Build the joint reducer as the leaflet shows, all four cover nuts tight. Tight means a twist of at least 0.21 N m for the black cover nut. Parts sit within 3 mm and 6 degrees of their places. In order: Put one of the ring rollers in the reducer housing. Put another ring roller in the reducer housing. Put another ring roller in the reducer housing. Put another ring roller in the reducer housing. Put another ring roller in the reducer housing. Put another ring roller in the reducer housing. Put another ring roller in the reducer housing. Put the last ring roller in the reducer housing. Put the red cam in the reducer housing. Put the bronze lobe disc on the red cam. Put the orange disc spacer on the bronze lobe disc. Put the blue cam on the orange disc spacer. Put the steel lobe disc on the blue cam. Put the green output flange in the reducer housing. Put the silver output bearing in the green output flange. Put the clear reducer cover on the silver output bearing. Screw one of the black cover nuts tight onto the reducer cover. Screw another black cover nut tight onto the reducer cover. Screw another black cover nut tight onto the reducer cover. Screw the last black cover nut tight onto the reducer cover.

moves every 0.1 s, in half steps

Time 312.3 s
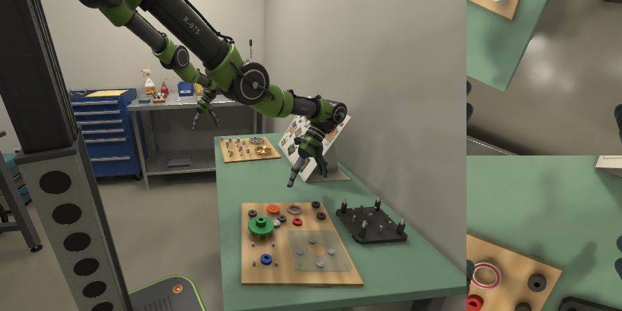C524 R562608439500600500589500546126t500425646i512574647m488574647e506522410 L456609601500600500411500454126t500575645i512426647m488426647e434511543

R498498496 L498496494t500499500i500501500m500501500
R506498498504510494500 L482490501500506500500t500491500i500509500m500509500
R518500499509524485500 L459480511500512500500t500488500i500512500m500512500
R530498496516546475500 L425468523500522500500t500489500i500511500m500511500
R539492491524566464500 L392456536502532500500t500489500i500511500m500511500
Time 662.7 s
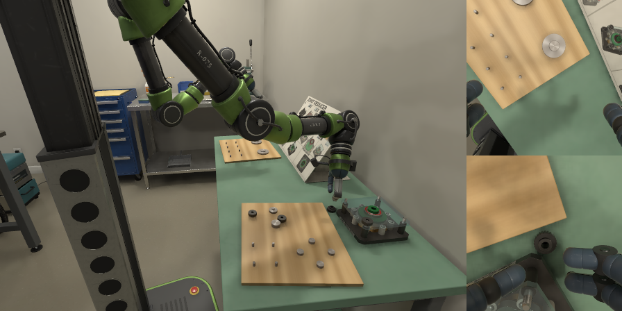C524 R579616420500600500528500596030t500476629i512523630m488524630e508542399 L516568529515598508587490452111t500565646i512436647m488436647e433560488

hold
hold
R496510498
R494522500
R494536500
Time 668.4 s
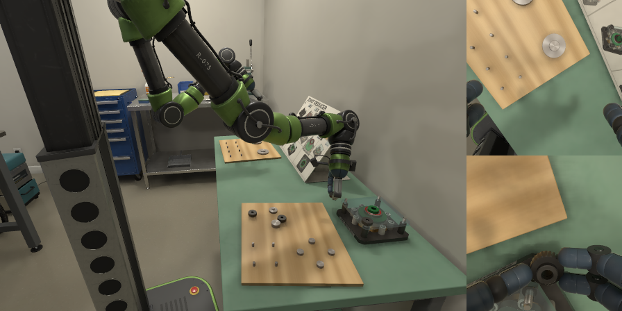C524 R579615420500600500528500596020t500482629i512519631m488519631e508543399 L516568529515598508587490452111t500565646i512436647m488436647e433560488

hold
hold
Lt500483500i500506499m500513501
Lt500470502m500521502
Lt500470501i500505500m500521502
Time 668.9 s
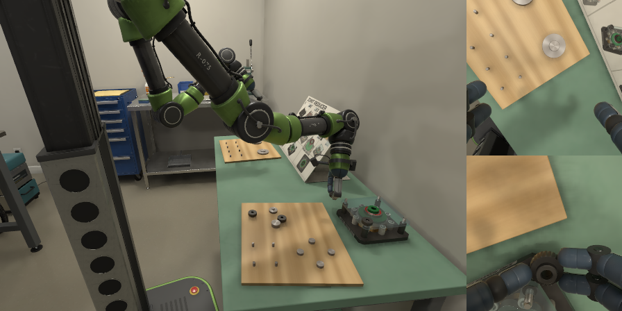C524 R579615420500600500528500596020t500481630i512519631m488519630e508543399 L516568529515598508587490452089t500550647i512441646m488447648e433560488

Lt500479499m500521500
Lm500517498
Lm500513498
hold
hold
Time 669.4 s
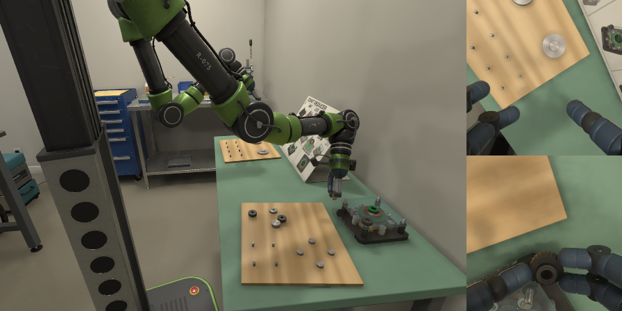C524 R579615420500600500528500596020t500481630i512519631m488519630e508543399 L516568529515598508587490452055t500529646i512443647m488471647e433560488

hold
R491488519504500496500 L509510485490504501500
R481480539507500491500 L524522470480508499500
R465478569519496489500 L539536449466512500500
R452480588529492488500 L548544435456514501500
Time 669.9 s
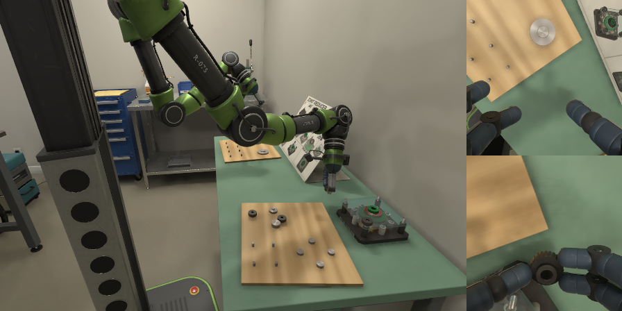C524 R576613428505600506527493596020t500481630i512519631m488519630e504545399 L521572524515599495585485450055t500529646i512443647m488472647e435559489

R446484594541486491500 L549544426448514504500
R444488592552482492500 L547538425444514504500
R448490584556480496500 L543532423444512504500
R451490578558478498500 L541524423444512504500
R457486571558478498500 L535518425442510504500
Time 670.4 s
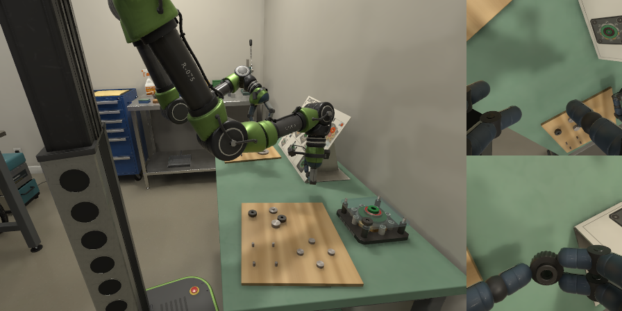C524 R565610447506591542514458590020t500481630i512519631m488519630e491553395 L530579507509589456581467451055t500529646i512443647m488472647e441558493

R459480567558478496500 L533512430442508506500
R460472563560482496500 L529506434442506506500
R462464559560482494500 L528500438442504508500
R466454555560484492500 L524494442442502508500
R467446548560486492500 L522488448445502510500
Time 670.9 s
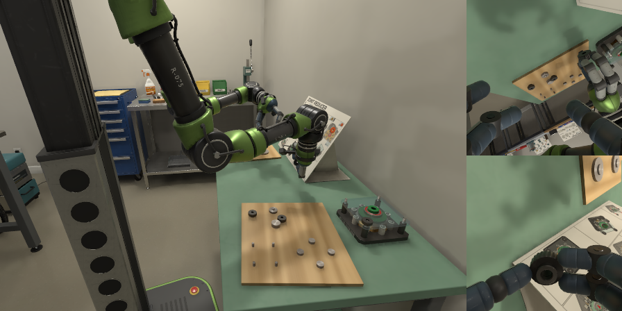C524 R557603461501565576500424565020t500481630i512519631m488519630e483557389 L537580493502563423582454465055t500529646i512443647m488472647e447556495

R467436542561490490500 L523486454445500510500
R469428538561490490500 L523482460445500512500
R468418532561492488500 L524480464445498512500
R468410526559494486500 L522476470445498514500
R463400521559498486500 L523474478445496514500
